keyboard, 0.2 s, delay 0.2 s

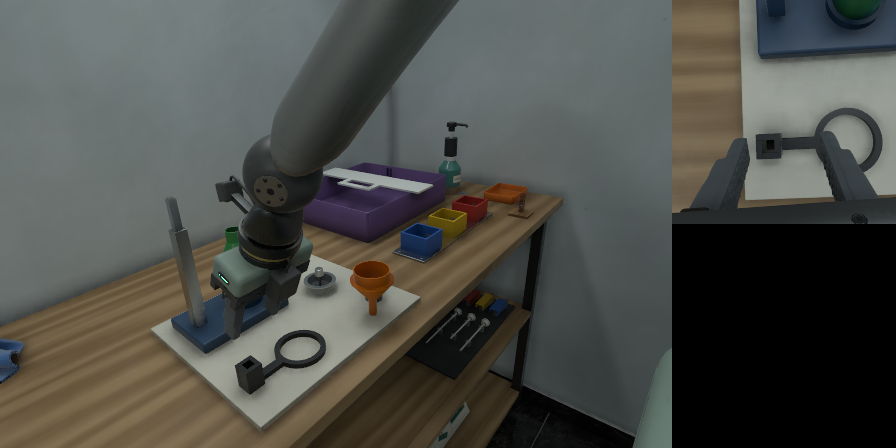R -127 304 438, -31 91 27, 66 1 75, 54. Base. Camera 418, -2 38 92, 100 6 0

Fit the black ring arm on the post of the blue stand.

> f8 s6
